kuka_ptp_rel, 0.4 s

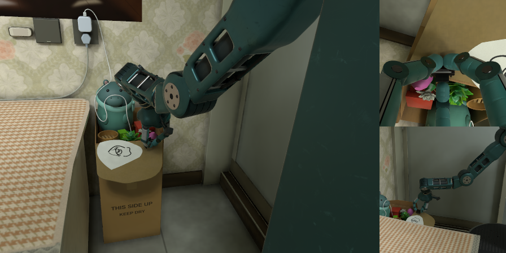R joints -21 36 53 -38 -99 -54, 583 108 472, 27 -1 -96, 21 98 5, 20, tips 0 -9 152, 8 5 153, -33 19 152. Torso joints 359. Camera -235 251 925, 86 -28 -43, -28 -96 7

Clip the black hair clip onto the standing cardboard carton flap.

GRIP(15.6)
SET_middle({middle_x 2.8, middle_y -1.6, middle_z 1.0})
